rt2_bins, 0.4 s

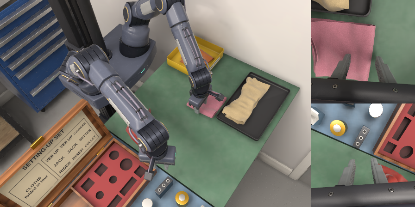R 609 -322 182, 0 0 -100, -86 -50 0, 31. L 537 38 30, -1 8 -100, 2 -100 -8, 49. Camera 889 -548 1091, -41 38 -83, 78 62 -10

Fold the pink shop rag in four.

0 128 128 128 128 128 128 184 128 128 118 128 128 128 141
